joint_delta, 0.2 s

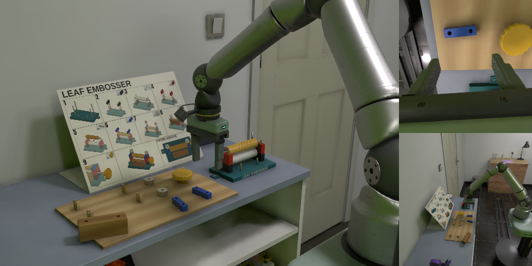R joints 28 38 35 101 -28 49 -74, 564 -20 101, 0 -1 -100, 100 7 0, 72. Torso joints 501. Base. Camera -312 778 576, 71 -63 -32, -66 -75 0

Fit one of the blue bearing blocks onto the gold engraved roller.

R470516489521488468532500
